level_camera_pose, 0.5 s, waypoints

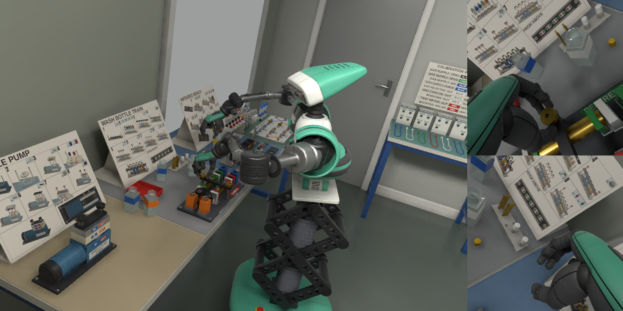R 4 745 1805, 1 100 1, -99 1 -13, 29, tips 15 25 124, 24 68 126, 6 69 125, -10 41 66, -21 39 60. L 2 789 1470, 1 100 -1, 90 -1 -44, 23, tips 14 -29 124, 24 -68 125, 7 -67 125, -10 -43 56, -22 -42 51. Base. Camera 882, 7 42 91, 99 -17 0
R501686701501600501401501487029t500500500i500500500m500500500r500500500l500500500 L500697618501600499590499456023t500500500i500500500m500500500r500500500l500500500 B500500500

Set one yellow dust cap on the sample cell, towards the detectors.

R501686701501600501401501487028l500499500 L500697618501600500582500557022t499500500i500502500m500499500l501501501
